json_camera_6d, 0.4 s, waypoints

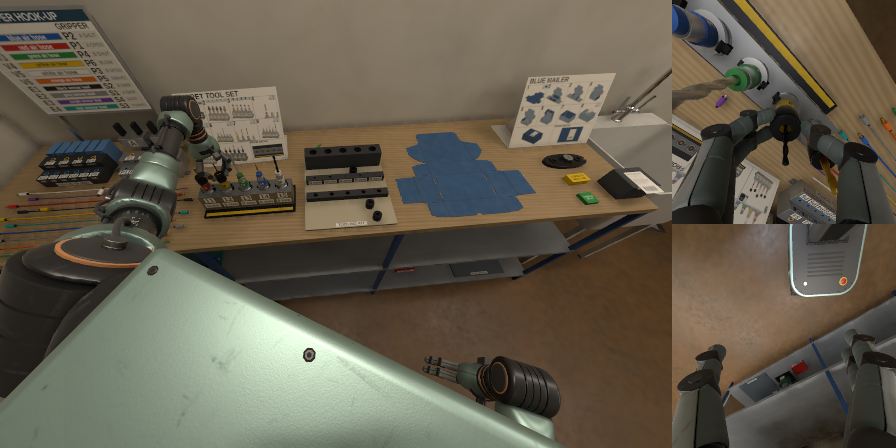R 308 393 568, 0 54 84, -91 -35 23, 126, tips 0 -75 146, 12 74 147, -12 74 147. L -415 -179 797, 0 54 84, -67 63 -40, 26, tips 0 25 145, 12 -17 146, -12 -19 146. Base. Head 24 57. Camera 738, 0 -55 -84
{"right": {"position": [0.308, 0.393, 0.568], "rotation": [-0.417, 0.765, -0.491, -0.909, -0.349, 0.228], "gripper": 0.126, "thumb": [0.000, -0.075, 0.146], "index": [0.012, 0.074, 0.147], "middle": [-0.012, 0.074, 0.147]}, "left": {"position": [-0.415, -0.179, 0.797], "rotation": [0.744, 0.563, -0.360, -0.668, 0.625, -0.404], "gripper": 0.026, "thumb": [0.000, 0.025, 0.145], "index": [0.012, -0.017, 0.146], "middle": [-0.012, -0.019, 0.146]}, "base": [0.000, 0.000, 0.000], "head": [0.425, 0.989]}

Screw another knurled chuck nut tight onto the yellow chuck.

{"right": {"position": [0.308, 0.393, 0.568], "rotation": [-0.414, 0.760, -0.500, -0.910, -0.345, 0.230], "gripper": 0.126, "thumb": [0.000, -0.075, 0.146], "index": [0.012, 0.074, 0.147], "middle": [-0.012, 0.074, 0.147]}, "left": {"position": [-0.414, -0.177, 0.797], "rotation": [-0.007, 0.838, -0.546, -1.000, -0.004, 0.007], "gripper": 0.012, "thumb": [0.000, 0.001, 0.135], "index": [0.012, 0.000, 0.140], "middle": [-0.012, 0.001, 0.138]}, "base": [0.000, 0.000, 0.000], "head": [0.423, 0.989]}
